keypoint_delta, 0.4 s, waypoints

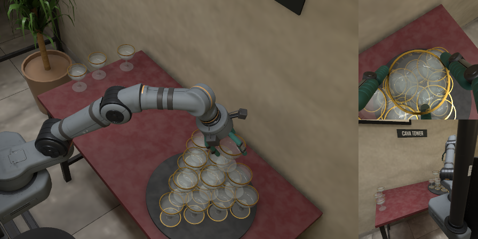R 255 1045 823, 47 87 16, 69 -25 -68, 91. Base. Camera 1416, 6 75 66, 100 -8 0

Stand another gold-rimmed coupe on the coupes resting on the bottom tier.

R496512502509497491491503509 B500501500
